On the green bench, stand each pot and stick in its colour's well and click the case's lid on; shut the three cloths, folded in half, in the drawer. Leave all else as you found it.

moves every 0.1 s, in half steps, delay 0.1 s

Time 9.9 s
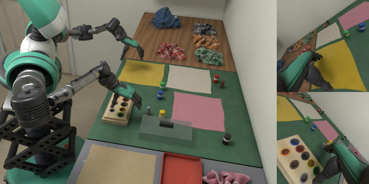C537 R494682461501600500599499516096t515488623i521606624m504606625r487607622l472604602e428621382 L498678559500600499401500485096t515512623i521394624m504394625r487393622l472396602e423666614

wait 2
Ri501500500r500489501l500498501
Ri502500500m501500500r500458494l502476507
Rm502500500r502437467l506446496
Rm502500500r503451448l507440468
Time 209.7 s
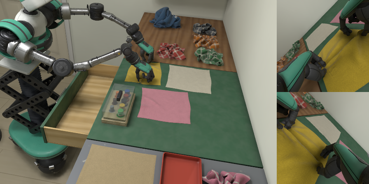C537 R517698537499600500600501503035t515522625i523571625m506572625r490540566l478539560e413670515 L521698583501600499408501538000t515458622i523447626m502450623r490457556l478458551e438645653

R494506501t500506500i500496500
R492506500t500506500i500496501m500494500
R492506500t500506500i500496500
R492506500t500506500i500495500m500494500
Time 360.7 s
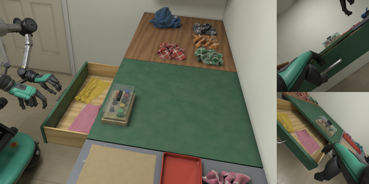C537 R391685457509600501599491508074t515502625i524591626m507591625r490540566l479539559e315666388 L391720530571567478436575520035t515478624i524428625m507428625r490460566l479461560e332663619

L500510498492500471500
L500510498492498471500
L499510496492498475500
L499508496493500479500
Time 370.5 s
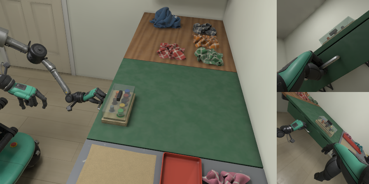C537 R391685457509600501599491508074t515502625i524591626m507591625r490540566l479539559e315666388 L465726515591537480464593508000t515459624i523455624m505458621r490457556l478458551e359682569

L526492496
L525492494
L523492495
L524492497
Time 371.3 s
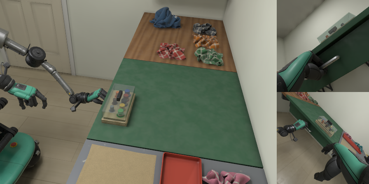C537 R391685457509600501599491508074t515502625i524591626m507591625r490540566l479539559e315666388 L471726514591537480464593508000t515459624i523455624m505458621r490457556l478458551e360682560

L521494495
L520494496
L516494499
L516494499i496512494
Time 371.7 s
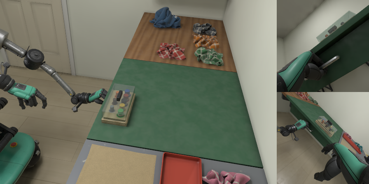C537 R391685457509600501599491508074t515502625i524591626m507591625r490540566l479539559e315666388 L472726514591537480464593508000t515459624i522455624m505458621r490457556l478458551e359683555

L516494499
L516494499
hold
L516494499500500502500
hold
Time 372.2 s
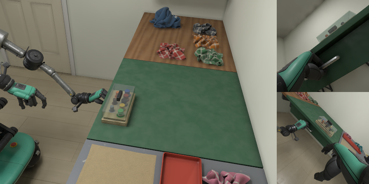C537 R391685457509600501599491508074t515502625i524591626m507591625r490540566l479539559e315666388 L473726514591537480464593508000t515459624i523456623m505458621r490457556l478458551e359683554

hold
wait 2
L518494498
L520494498
L522496497
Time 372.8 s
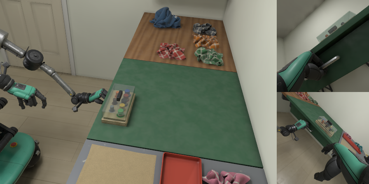C537 R391684457509600501599491508074t515502625i524591626m507591625r490540566l479539559e315666388 L473726514591536479464593508000t514460624i522456623m505458621r490457556l478458551e359683553

L522496497
L506506499500500502500
hold
hold
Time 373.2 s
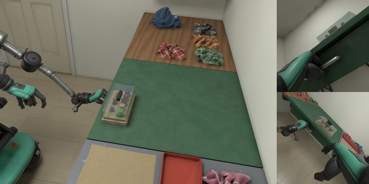C537 R390684457509600501599490508074t515502625i524591626m507591625r490540566l479539559e315666388 L473726514591536479465593508000t514459624i523456623m505458621r490457556l478458551e358684551

hold
hold
L507500496
L506500499t504476488i498505497m500502497r500501501l500500501
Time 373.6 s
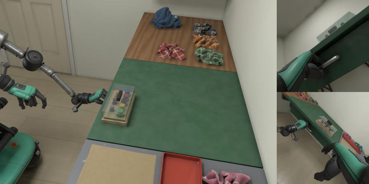C537 R391685457509600501599491508074t515502625i524591626m507591625r490540566l479539559e315666388 L473726514591536479465593508000t514458624i523456623m505458622r490457556l478458551e359684553

L502500498t502497497i501491501m501488502r500501502l501501503
L500498498t500517501i502476502m501477504r500503506l501502507
L496496499t499524502i501477502m501472504r500502506l500502505
L492496502502498502500t500520502i501480502m501478503
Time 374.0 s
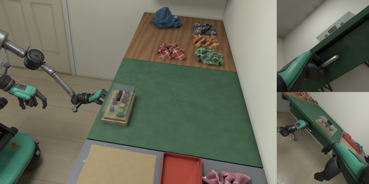C537 R391685457509600501599491508074t515502625i524591626m507591625r490540566l479539559e315666388 L472727513591537479464593508000t515461623i523450623m506448622r490459558l479460554e359683556

L493494504i501479501m500481502r500500503l500500502
L495494503i500481501m499485502r500500502
L493496504i500484501m499488502r500500502l501500502
L493494504500498500500i500488501m499490502r500500502
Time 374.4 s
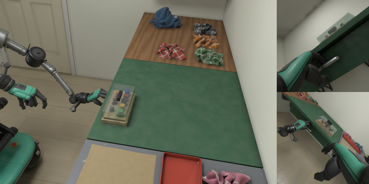C537 R391685457509600501599491508074t515502625i524591626m507591625r490540566l479539559e315666388 L470726514590538480463593509039t515480625i523426624m506426625r490460564l478461558e360682563

Lm500493501
L498494502
Li500499501m500498500
Li500501501
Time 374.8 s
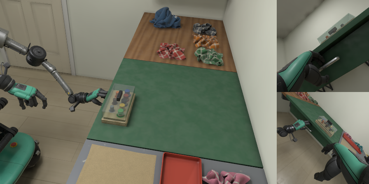C537 R391685457509600501599491508074t515502625i524591626m507591625r490540566l479539559e315666388 L469726514591537481463593508046t515481625i523418625m506421626r490460566l479461559e360682564

L500498502i500503501m500499500
Li500504500m500500499
Li500505500
Li500505500m500500499
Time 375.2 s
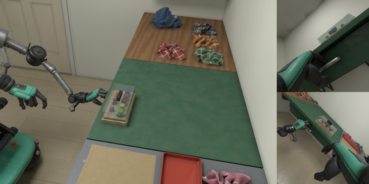C537 R391685457509600501599491508074t515502625i524591626m507591625r490540566l479539559e315666388 L469726514591537481464593508044t515481625i523421626m506423626r490460566l479461559e360682564

Li500503499
Lm500500501
Li500501500m500500501
L498498500m500501501
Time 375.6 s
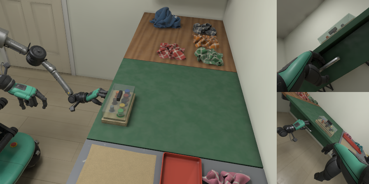C537 R391685457509600501599491508074t515502625i524591626m507591625r490540566l479539559e315666388 L469726514591537481464593508041t515481625i523426625m506424625r490460566l479461559e360682564

L494498501m500501500
L490496502m500501500
L486494503
L484494503m500501500
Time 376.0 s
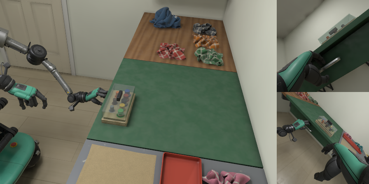C537 R391685457509600501599491508074t515502625i524591626m507591625r490540566l479539559e315666388 L467725515591538481463593508040t515481625i523426626m506425626r490460566l479461559e360682566

L482492502
L480492504
L480490504
L480492502
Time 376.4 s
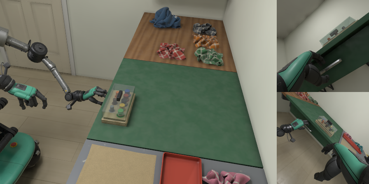C537 R391685457509600501599491508074t515502625i524591626m507591625r490540566l479539559e315666388 L464724515591538481463593508040t515481625i523426626m506426626r490460566l479461559e359681572

L478492503
L477492505500502502500
L475490508501502504500
L473490508501502506500
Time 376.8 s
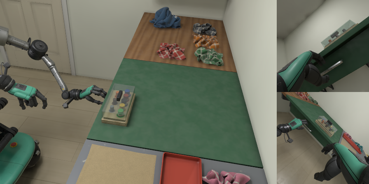C537 R391685457509600501599491508074t515502625i524591626m507591625r490540566l479539559e315666388 L459722516590539480462592509040t515481625i523426626m506426626r490460566l479461559e358680578

L471490506501504506500
L473490506501504506500
L477492507501502506500
L483494506501502504500e498486519
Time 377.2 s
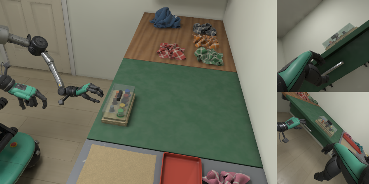C537 R391685457509600501599491508074t515502625i524591626m507591625r490540566l479539559e315666388 L453720517588543479458590510040t515481625i523426626m506426626r490460566l479461559e356677586

L488496503500502502500
hold
hold
hold
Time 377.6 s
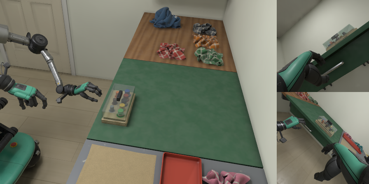C537 R391685457509600501599491508074t515502625i524591626m507591625r490540566l479539559e315666388 L451720518587544478457590511040t515481625i523426626m506426626r490460566l479461559e356675588

hold
Rt500494500i500507500m500507500 L494498501500500502500t500505500i500495500m500495500
Rt500488499i500512499m500513500 L491494504501502506500t500510500i500489500m500490500
Rt500488498m500513500 L484490510502502510500t500515500i500485500m500485500
Ri500506499 L476486513503502512500t500517500i500483500m500483500
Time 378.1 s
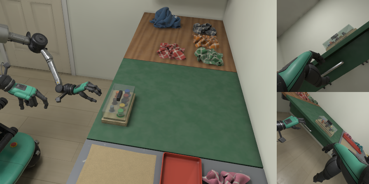C537 R391685457509600501599491508096t515491624i524602625m507603626r490540566l479539559e315666388 L449719519585548478454588512060t515490625i523415626m506416626r490460566l479461559e355674592

Ri500504499 L469482517505504515500t500518500i500483500m500483500
L465480520506504517500t500516498i500488499m500484499
L463478520506504519500t500510498i500492498
L463480518506504519500i500496499
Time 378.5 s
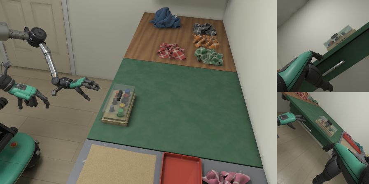C537 R391685457509600501599491508096t515488623i524606624m507606625r490540566l479539559e315666388 L443716522579557478446582516096t515509624i523399626m506397625r490460566l479461559e352670599

L465480518506504519500
L465482518504504520500
L463480518506504519500e479462535
L463480518506504519500
